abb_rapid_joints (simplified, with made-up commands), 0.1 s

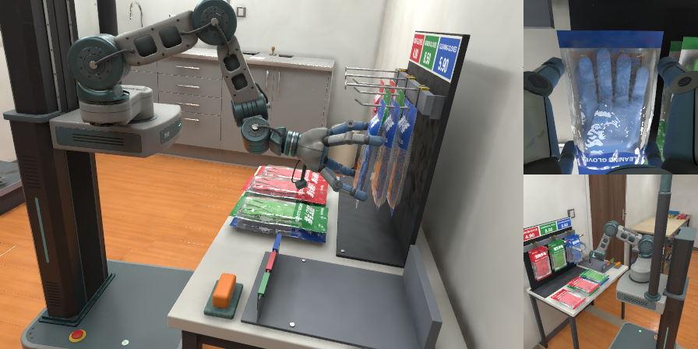R joints 81 -96 60 104 46 -62 -1, 695 -159 210, 99 -10 -9, 13 70 70, 160, tips 0 -89 157, 90 0 156, 0 90 157, -90 0 157. Torso joints 574. Base. Camera 525 -979 489, -8 92 -38, 99 11 7
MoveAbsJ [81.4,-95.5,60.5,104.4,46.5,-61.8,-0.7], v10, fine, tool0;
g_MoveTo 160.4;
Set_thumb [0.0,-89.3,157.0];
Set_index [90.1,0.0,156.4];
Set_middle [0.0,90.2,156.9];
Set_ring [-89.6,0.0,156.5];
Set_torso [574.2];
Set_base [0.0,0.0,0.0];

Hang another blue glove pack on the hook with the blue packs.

MoveAbsJ [81.5,-95.7,60.4,104.4,46.6,-61.7,-0.6], v10, fine, tool0;
g_MoveTo 147.1;
Set_thumb [0.0,-90.3,157.0];
Set_index [90.0,0.0,157.2];
Set_middle [0.0,89.2,156.8];
Set_ring [-90.6,0.0,156.5];
